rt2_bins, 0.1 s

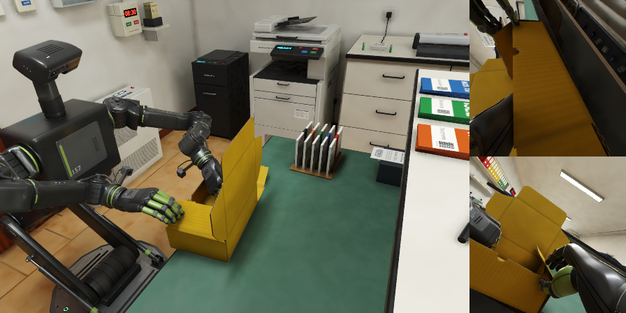R 506 -98 885, 71 15 -69, 69 1 72, 33, tips 15 31 125, 20 81 127, 4 77 125, -13 79 121, -27 81 109. L 592 107 826, 73 30 -61, -40 92 -2, 0, tips 16 -42 122, 21 -56 125, 4 -55 125, -13 -55 122, -28 -55 110. Base. Camera 966 -601 1460, -40 76 -52, 90 44 -5

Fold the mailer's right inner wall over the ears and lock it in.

0 128 129 127 127 137 140 215 128 129 128 128 128 128 128 127 128 128 128 128 128 128 128 128 128 128 128 128 128 255 128 128 128 128 128 128 128 128 128 128 128 128 128 128 128 128 128 128
